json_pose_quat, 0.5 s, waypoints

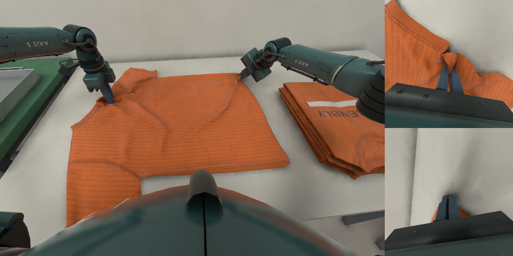R 742 -184 820, 60 22 -77, -52 -63 -58, 4. L 551 331 818, 0 -1 -100, 99 14 0, 7. Base. Head 3 50. Camera 106 4 1201, 64 3 -77, 5 -100 0
{"right": {"position": [0.742, -0.184, 0.820], "rotation": [0.231, -0.868, 0.363, -0.248], "gripper": 0.004}, "left": {"position": [0.551, 0.331, 0.818], "rotation": [0.001, 0.657, 0.754, -0.003], "gripper": 0.007}, "base": [0.000, 0.000, 0.000], "head": [0.053, 0.872]}

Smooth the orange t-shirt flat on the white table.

{"right": {"gripper": 0.001}, "left": {"position": [0.551, 0.330, 0.816], "rotation": [0.001, 0.657, 0.754, -0.004], "gripper": 0.055}, "base": [0.000, 0.000, -0.001], "head": [0.053, 0.869]}
